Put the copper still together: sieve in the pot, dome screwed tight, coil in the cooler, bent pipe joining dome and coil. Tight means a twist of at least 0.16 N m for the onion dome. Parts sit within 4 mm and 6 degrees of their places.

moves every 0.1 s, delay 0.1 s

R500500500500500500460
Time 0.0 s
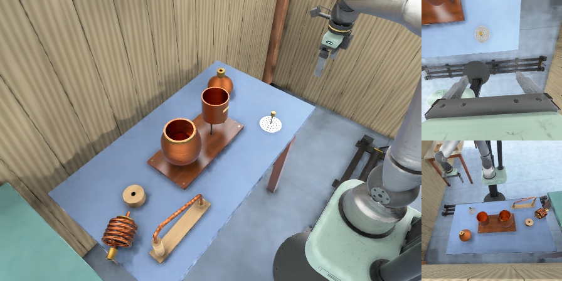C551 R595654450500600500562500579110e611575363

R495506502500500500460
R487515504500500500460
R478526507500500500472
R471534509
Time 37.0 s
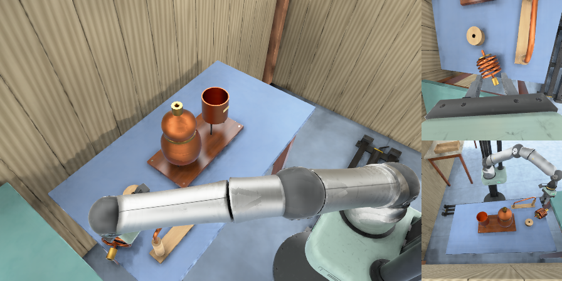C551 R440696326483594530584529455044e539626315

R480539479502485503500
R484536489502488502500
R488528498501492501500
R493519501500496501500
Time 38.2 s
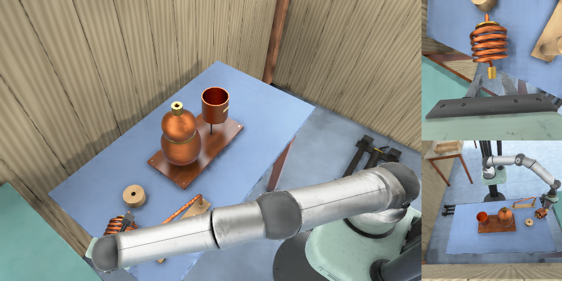C551 R429719318472592528592534481044e533642313

R494521507
R495517506
R496512504
hold
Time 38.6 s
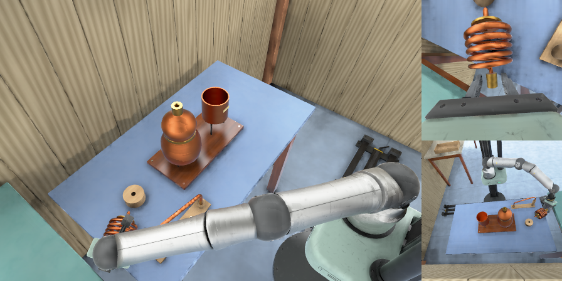C551 R426727321472592528592534481044e530649315

hold
hold
R500500500
R500500500499500500460
R500500500499500500460
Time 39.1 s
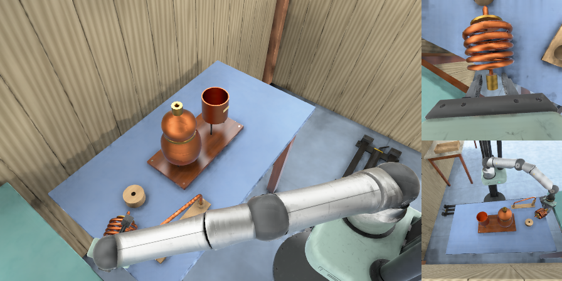C551 R426728321472592528592534481044e529650316

R500500500500500500464
hold
hold
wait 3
R500489500
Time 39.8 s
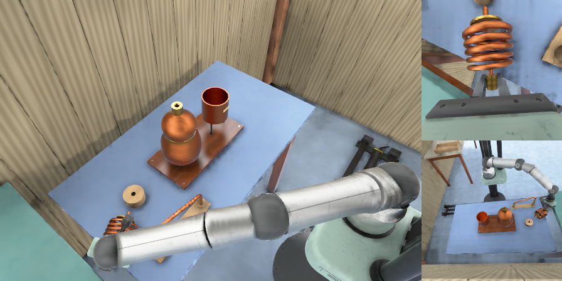C551 R426728321472592527592534480023e529650316

R500477500
R500465500
R502461500499500500500
R508454503497501501500
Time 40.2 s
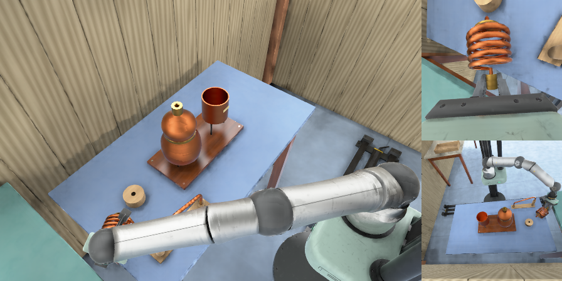C551 R426718321472592526592534480023e530645316

R515451507494503502500
R523453511492504502500
R529459515491504501500
R533463519490505502500
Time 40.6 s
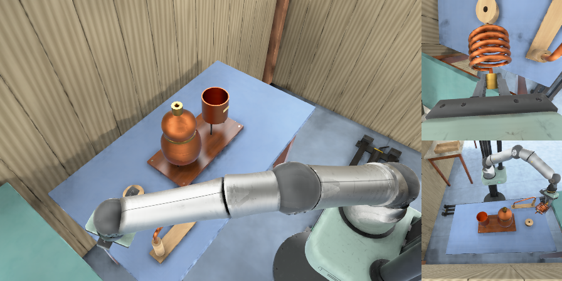C551 R434698325470594517590534472023e538625318

R535465521489505502500
R535468523488505503500
R535470526488506503500
R535472528487506503500
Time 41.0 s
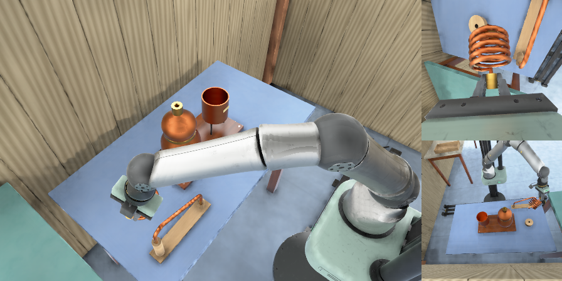C551 R449683334466594502586532459023e553601328

R534473530487506504500
R533475532486506505500
R532476533486506506500
R531476536486506506500
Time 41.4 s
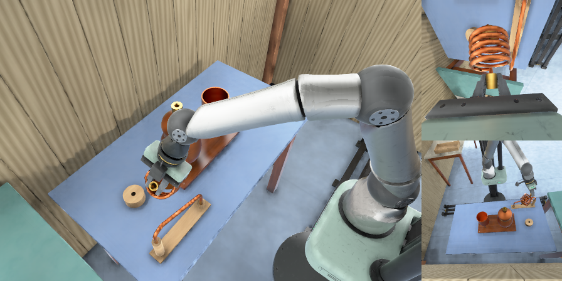C551 R464672347459590486579527445023e570587341

R529477536486507506500
R528478538486507506500
R527479539486506507500
R526480542487506507500
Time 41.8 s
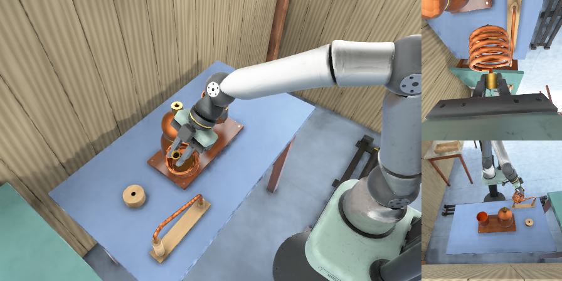C551 R477662364448580471570521432023e585579351

R524481543487506508500
R522481544487506508500
R521482545488507508500
R519483546488506508500
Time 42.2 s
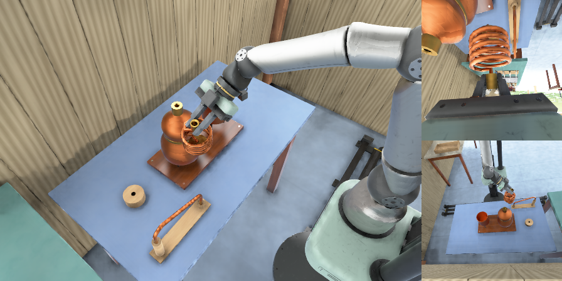C551 R488654383435566462561514422023e593577357

R518485547489506508500
R516487550490506508500
R515486550490505508500
R513488551491505507500e486510522
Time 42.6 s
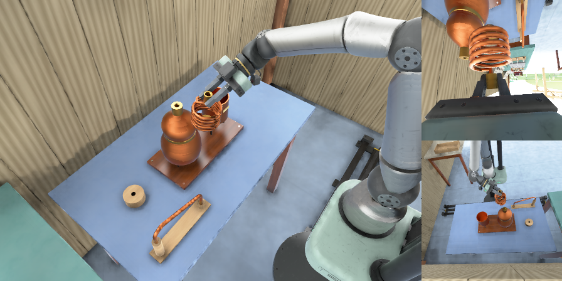C551 R496647404424550458552507415023e593578364

R511490552492505507500
R508493551493504507500
R507496554493504506500
R505501553495503505500
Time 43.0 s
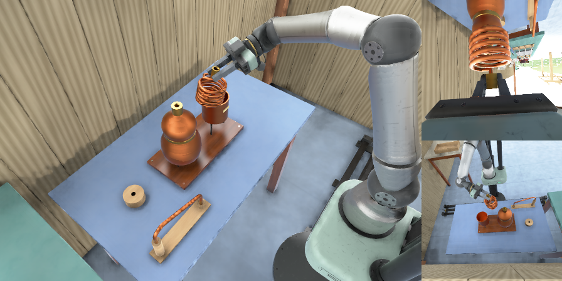C551 R500644427417537458546502411023e587584376

R503506551497502503500
R501515544
R500522534
R499522519
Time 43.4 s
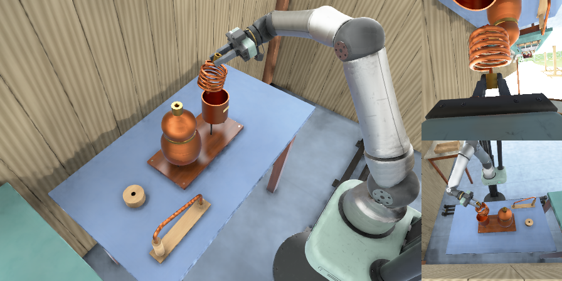C551 R502648448415533459544499410023e581594392

R499517507
R500508501
hold
hold
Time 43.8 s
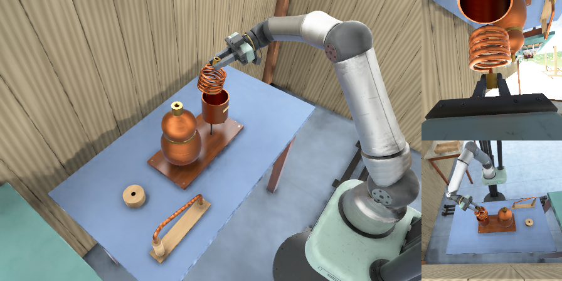C551 R501655451415533459543499410023e578599397

hold
R500500500500500501500
hold
hold
hold
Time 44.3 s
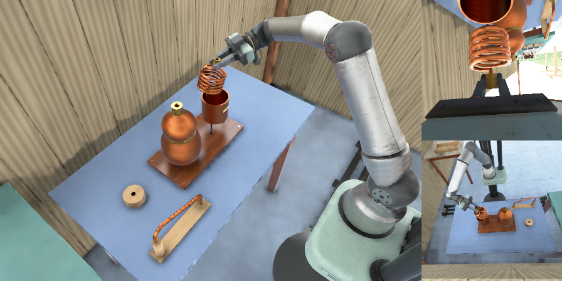C551 R501655451415532459543500410023e578599397

R500500499501500497500
R500501499503500494500
R500501500504500493500
R500502500504500492500
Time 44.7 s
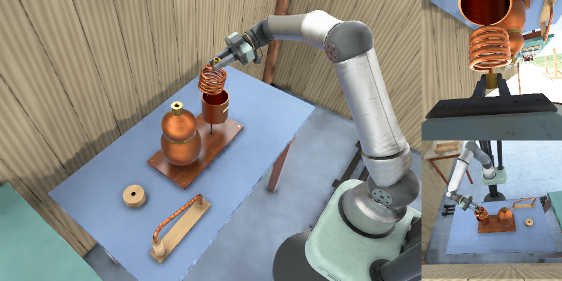C551 R501655451416537460543500410023e578598396

R500502500504500491500
R500502499504500492500
R501504500504500493500
R501507500503500494500
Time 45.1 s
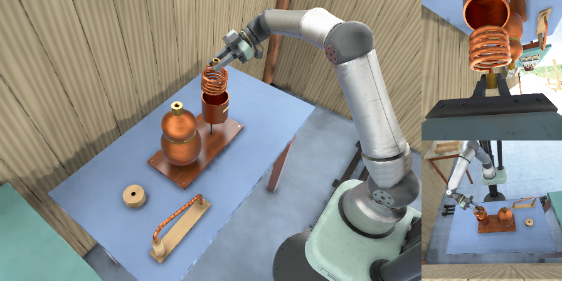C551 R501656451422550462543500410023e577597393

R500514500502500497500
R500522500e492506502
R500524500
R500524499
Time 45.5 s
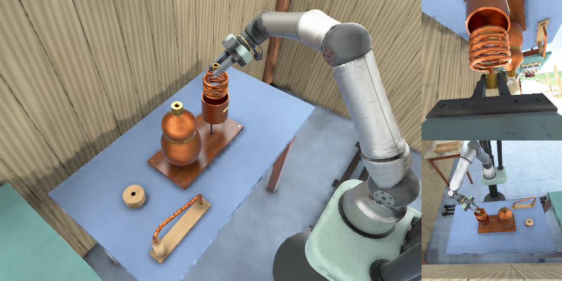C551 R501663451425556464543501410023e574598393

R501527500
R501532500
R500530500
R500524500
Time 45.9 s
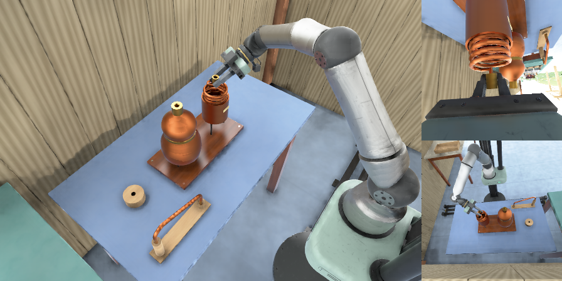C551 R501676451425556464543500410023e572602396

R501521500
R501519500
R500515500
R500511500
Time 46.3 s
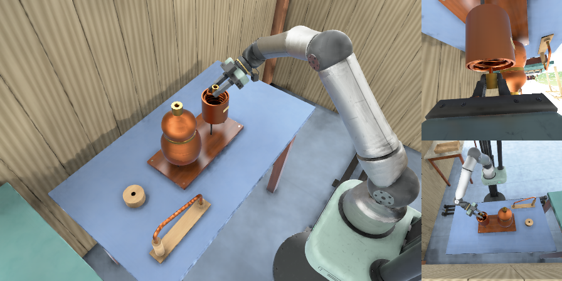C551 R501686451425556464543500410023e570606399

hold
hold
R500502500500500499500
hold
R500499500500500500500
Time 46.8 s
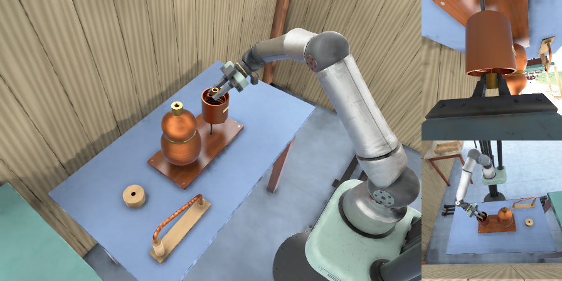C551 R501688451425555464543500410023e569607400

hold
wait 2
R500500500500500500519
hold
hold
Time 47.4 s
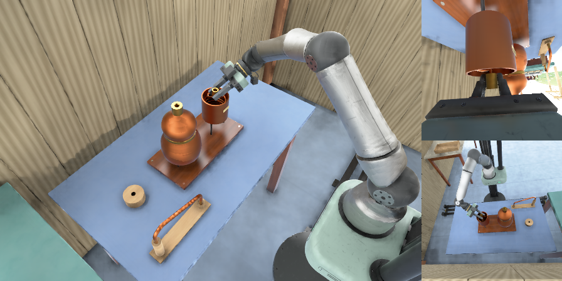C551 R501688451425555464543500410040e569607400

hold
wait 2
R509495504500500499500
R518489508
R524483509501499499500
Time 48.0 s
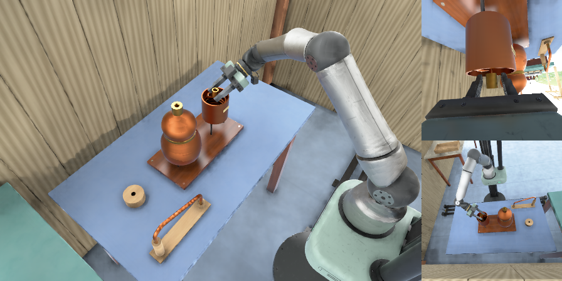C551 R503688452425556464543500410042e570606400

R525480506501499498500
R521480493501498497500
R512483477502497495500
R501488461504496493500
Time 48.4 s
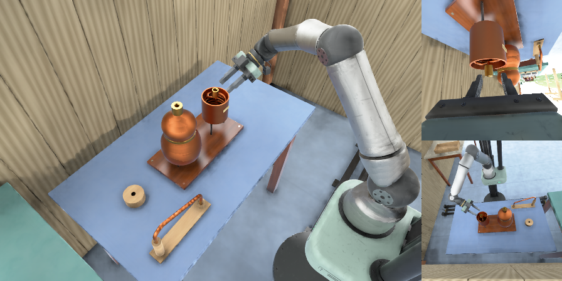C551 R513680453427558464545500411042e575601398

R494493452505496492500
R489497449505495490500
R486500449505494489500
R484502450506494489500
